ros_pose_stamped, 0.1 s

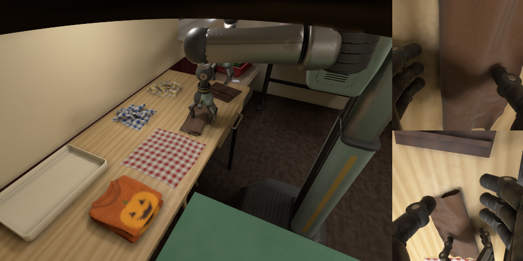R 499 -163 922, 9 -1 -100, -100 3 -9, 50, tips 0 -34 145, 23 33 147, 0 33 147, -23 33 147. L 507 39 809, 1 0 -100, 99 14 1, 79, tips 0 50 145, 23 -47 147, 0 -47 146, -23 -47 147. Base. Camera 173 842 1446, 32 -70 -64, -91 -42 1
right_pose: {position: {x: 0.4994, y: -0.1627, z: 0.9217}, orientation: {x: -0.694, y: 0.718, z: -0.036, w: 0.030}}
right_gripper: {position: 0.0502}
right_thumb: {thumb_x: 0.0000, thumb_y: -0.0344, thumb_z: 0.1452}
right_index: {index_x: 0.0230, index_y: 0.0330, index_z: 0.1467}
right_middle: {middle_x: 0.0000, middle_y: 0.0335, middle_z: 0.1468}
right_ring: {ring_x: -0.0230, ring_y: 0.0331, ring_z: 0.1468}
left_pose: {position: {x: 0.5070, y: 0.0386, z: 0.8089}, orientation: {x: 0.657, y: 0.754, z: 0.005, w: 0.004}}
left_gripper: {position: 0.0788}
left_thumb: {thumb_x: 0.0000, thumb_y: 0.0497, thumb_z: 0.1452}
left_index: {index_x: 0.0230, index_y: -0.0475, index_z: 0.1468}
left_middle: {middle_x: 0.0000, middle_y: -0.0468, middle_z: 0.1464}
left_ring: {ring_x: -0.0230, ring_y: -0.0474, ring_z: 0.1468}
base: {forward: 0.0000, left: 0.0000, turn_left: 0.000}

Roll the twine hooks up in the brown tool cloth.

right_gripper: {position: 0.0504}
right_thumb: {thumb_x: 0.0000, thumb_y: -0.0347, thumb_z: 0.1451}
right_index: {index_x: 0.0230, index_y: 0.0331, index_z: 0.1467}
right_middle: {middle_x: 0.0000, middle_y: 0.0334, middle_z: 0.1468}
right_ring: {ring_x: -0.0230, ring_y: 0.0333, ring_z: 0.1467}
left_pose: {position: {x: 0.5072, y: 0.0393, z: 0.8027}, orientation: {x: 0.657, y: 0.754, z: 0.006, w: 0.004}}
left_gripper: {position: 0.0795}
left_thumb: {thumb_x: 0.0000, thumb_y: 0.0497, thumb_z: 0.1443}
left_index: {index_x: 0.0230, index_y: -0.0483, index_z: 0.1463}
left_middle: {middle_x: 0.0000, middle_y: -0.0478, middle_z: 0.1466}
left_ring: {ring_x: -0.0230, ring_y: -0.0487, ring_z: 0.1468}
